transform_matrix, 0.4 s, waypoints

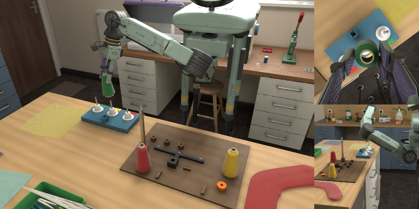R 599 -329 1112, 22 -19 -96, -61 -79 1, 39. Base. Camera 1388 294 1576, -76 -37 -53, -42 91 -3
matrix: 0.757 -0.614 0.223 0.599 -0.585 -0.789 -0.188 -0.329 0.291 0.012 -0.957 1.112; gripper: 0.039
base: 0.000 0.000 0.000

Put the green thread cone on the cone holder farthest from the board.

matrix: 0.644 -0.734 0.214 0.596 -0.694 -0.679 -0.241 -0.400 0.322 0.007 -0.947 1.108; gripper: 0.030
